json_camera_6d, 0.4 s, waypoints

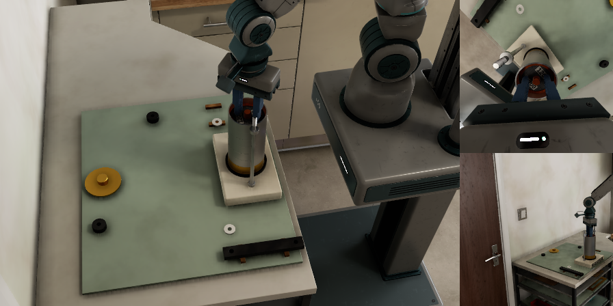R 36 -84 1197, 0 64 76, -90 -33 28, 29. Base. Camera 1059, 0 -65 -76
{"arm": {"position": [0.036, -0.084, 1.197], "rotation": [-0.435, 0.688, -0.581, -0.900, -0.333, 0.280], "gripper": 0.029}, "base": [0.000, 0.000, 0.000]}

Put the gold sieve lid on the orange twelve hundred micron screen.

{"arm": {"position": [0.029, -0.101, 1.175], "rotation": [-0.436, 0.688, -0.581, -0.900, -0.334, 0.280], "gripper": 0.029}, "base": [0.000, 0.000, 0.000]}
